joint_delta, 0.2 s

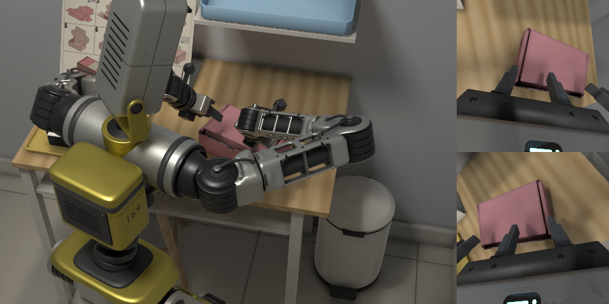R joints 98 40 -117 127 42 -63 109, 439 -102 129, 57 16 -81, -2 -98 -21, 55. L joints 51 35 -66 125 31 -88 79, 440 71 130, 57 -17 -80, 0 -98 21, 55. Torso joints 375. Base. Camera -767 -771 1457, 59 38 -71, 53 -85 -1

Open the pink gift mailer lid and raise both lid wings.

R468492494486464504513500 L479497485485471523501500
